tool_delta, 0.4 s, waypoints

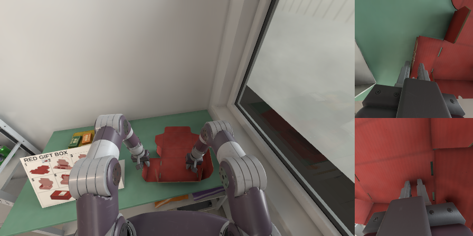R 80 855 434, -20 98 0, 98 20 2, 19. L -197 815 430, 13 99 0, 99 -13 2, 24. Base. Camera 872, 0 69 72, 100 0 0

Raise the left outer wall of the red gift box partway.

R500501506501500500501 L501500500499500500495 B500500500
